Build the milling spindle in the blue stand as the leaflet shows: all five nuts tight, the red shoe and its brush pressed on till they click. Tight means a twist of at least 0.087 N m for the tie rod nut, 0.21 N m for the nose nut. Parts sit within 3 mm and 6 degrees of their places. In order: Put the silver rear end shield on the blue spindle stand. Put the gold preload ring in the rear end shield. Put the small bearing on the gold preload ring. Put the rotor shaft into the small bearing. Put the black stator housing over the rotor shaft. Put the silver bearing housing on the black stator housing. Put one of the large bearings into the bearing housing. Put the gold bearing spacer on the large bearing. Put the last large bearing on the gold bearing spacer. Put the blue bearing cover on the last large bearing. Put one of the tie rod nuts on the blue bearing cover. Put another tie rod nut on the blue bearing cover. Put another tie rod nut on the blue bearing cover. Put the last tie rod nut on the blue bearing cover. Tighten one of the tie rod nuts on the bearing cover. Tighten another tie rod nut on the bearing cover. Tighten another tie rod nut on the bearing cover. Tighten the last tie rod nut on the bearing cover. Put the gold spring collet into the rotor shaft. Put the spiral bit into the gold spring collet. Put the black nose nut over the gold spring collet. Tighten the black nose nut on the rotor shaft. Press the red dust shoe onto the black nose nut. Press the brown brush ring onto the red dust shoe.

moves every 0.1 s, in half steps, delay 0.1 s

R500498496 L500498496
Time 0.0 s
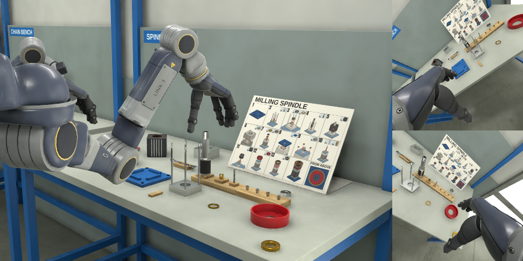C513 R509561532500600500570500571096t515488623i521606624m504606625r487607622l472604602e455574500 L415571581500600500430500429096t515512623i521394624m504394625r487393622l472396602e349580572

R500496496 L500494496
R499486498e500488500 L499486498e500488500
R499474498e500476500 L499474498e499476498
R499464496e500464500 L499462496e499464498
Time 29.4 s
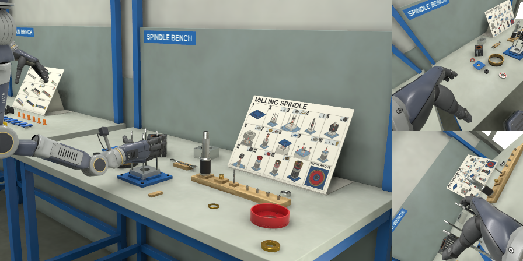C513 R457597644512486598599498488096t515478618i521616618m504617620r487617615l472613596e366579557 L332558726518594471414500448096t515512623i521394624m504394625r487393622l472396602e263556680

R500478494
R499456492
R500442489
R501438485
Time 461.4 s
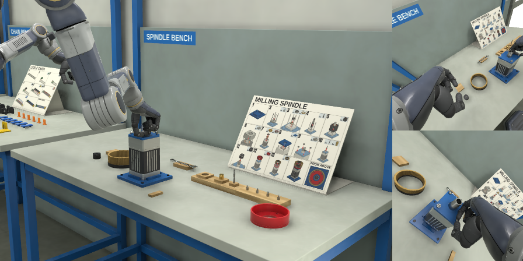C513 R458594629500600500559500581000t518536605i519556607m507544569r491540561l479539555e446551528 L386558693518594471414501449009t518470606i518436608m506457574r490460566l479461559e318542635

Rm500500497l500500498
Rm500500497r500500497l500501498
R499500496500508500500
R499500496500542500500m500500497r500501498l500501498e503498526
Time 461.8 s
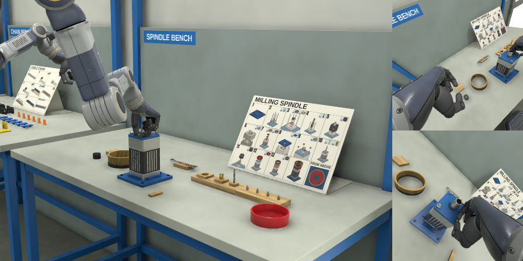C513 R458594629500600500561500580000t518536606i518556608m507544565r490540558l479540553e445551529 L386558693518594471414501449009t518470606i518436608m506457574r490460566l479461559e318542635

R499500496500578500500
R497500497500594500500
R497500497500598500500m500501499r500501499l500501499
R497500497500598500500e504472597
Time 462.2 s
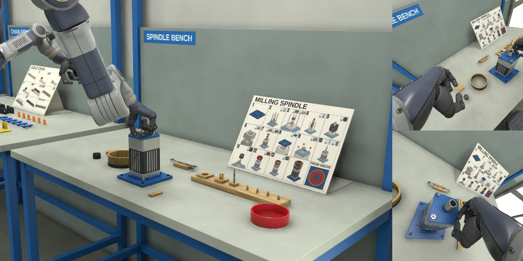C513 R458594628500600500593500536000t518536606i519556608m507544563r490541557l478541552e446550538 L386558693518594471414501449009t518470606i518436608m506457574r490460566l479461559e318542635

R497500499500598500500
R497500499500598500500r499502499
R497500499500600500500
R498500501500600500500
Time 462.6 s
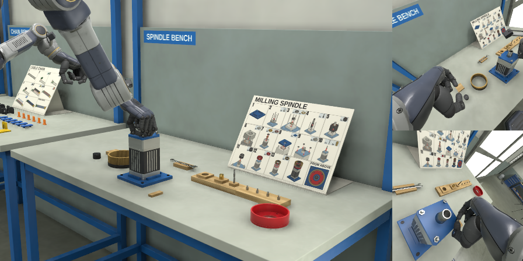C513 R457594628500600500593500464000t517536606i519556608m507545563r490542556l478542551e445544558 L386558693518594471414501449009t518470606i518436608m506457574r490460566l479461559e318542635

R498500501500592500500t501508496i502491495
R498500501500560500500t501503499i501497499
R500500500501526502500t500499500i500501500r500499500
R501498497501506502500t500497500i499502500
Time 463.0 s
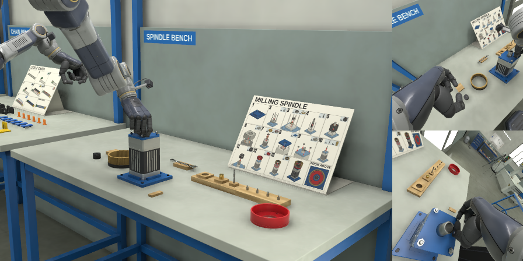C513 R457594629500600500561500421000t517536605i519556608m507545563r490543556l478542551e439536573 L386559693518594471414501449009t518470606i518436608m506457574r490460566l479461559e318542635

R499498498500492500500t500495502i499503500
R500498496500470500500t500496501i499503500
R500498496500446500500t501498500i500503500e520522463
R502500495500422500500i500503499m500500501r500500501l500500501
